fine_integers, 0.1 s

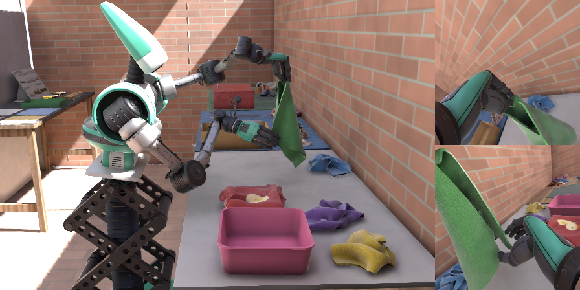R 559 33 187, 85 16 -50, 30 -93 21, 45, tips 15 17 124, 21 77 125, 4 77 125, -13 78 122, -28 79 109. L 610 69 403, 40 24 -88, -77 -43 -47, 0, tips 12 -36 125, 22 -52 126, 2 -51 126, -13 -50 123, -28 -49 110. Base. Camera 348 -1543 600, 0 96 -27, 100 0 -2
55880,3305,18725,26332,5818,15480,4487,1505,1699,12418,2098,7664,12544,392,7708,12536,-1264,7753,12206,-2753,7923,10912,60960,6907,40338,-23292,13637,-3265,49,1187,-3594,12468,2165,-5155,12604,175,-5131,12586,-1303,-4970,12285,-2759,-4905,10955,0,0,0

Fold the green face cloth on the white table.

55879,3307,18730,26331,5818,15482,3492,1505,2192,12418,2098,7174,12544,392,7225,12536,-1264,7172,12205,-2753,7441,10911,60933,6914,40382,-23299,13624,-3271,0,1995,-7567,10425,1894,-2817,11508,473,-3968,11948,-1229,-4647,12195,-2798,-4986,10951,6,-1,2
